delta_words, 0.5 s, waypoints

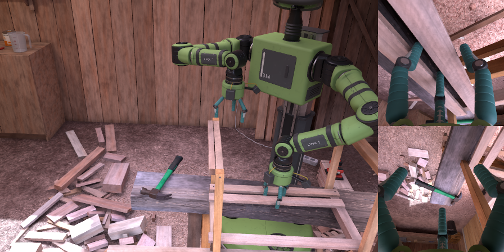R 175 558 1107, 0 100 0, 68 0 -74, 102. L 339 792 904, 0 100 0, -4 0 -100, 64. Camera 833, 1 48 88, 100 -2 0

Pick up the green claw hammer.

R left 40 down 20 away 10 close 23 L up 40 tipaway 0
